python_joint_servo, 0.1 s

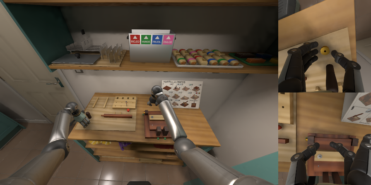R joints 34 -2 -13 74 -9 -91 103, 701 -131 173, 30 -4 -95, 14 -99 8, 27, tips 0 -23 145, 23 101 130, 0 22 147, -23 101 131. L joints 33 21 22 47 -37 -84 -108, 588 502 39, -1 0 -100, 43 90 0, 36, tips 0 28 145, 23 -26 146, 0 -26 147, -23 -26 146. Torso joints 936. Base. Head 0 41. Camera 141 2 811, 75 0 -66, 0 -100 0
right.servo_j([0.590, -0.032, -0.236, 1.298, -0.149, -1.591, 1.799])
right.gripper.move(0.027)
right.move_thumb(0.000, -0.023, 0.145)
right.move_index(0.023, 0.101, 0.130)
right.move_middle(0.000, 0.022, 0.147)
right.move_ring(-0.023, 0.101, 0.131)
left.servo_j([0.581, 0.361, 0.384, 0.812, -0.639, -1.466, -1.893])
left.gripper.move(0.036)
left.move_thumb(0.000, 0.028, 0.145)
left.move_index(0.023, -0.026, 0.146)
left.move_middle(0.000, -0.026, 0.147)
left.move_ring(-0.023, -0.026, 0.146)
torso.move(0.936)
base.move(0.000, 0.000, 0.000)
head.move(-0.001, 0.717)

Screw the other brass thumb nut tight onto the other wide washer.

right.servo_j([0.589, -0.032, -0.235, 1.300, -0.150, -1.592, 1.798])
right.move_thumb(0.000, -0.024, 0.145)
right.move_index(0.023, 0.103, 0.129)
right.move_ring(-0.023, 0.103, 0.128)
left.servo_j([0.580, 0.369, 0.365, 0.783, -0.625, -1.424, -1.899])
left.gripper.move(0.020)
left.move_thumb(0.000, 0.019, 0.145)
left.move_index(0.023, -0.017, 0.146)
left.move_middle(0.000, -0.019, 0.147)
left.move_ring(-0.023, -0.017, 0.146)
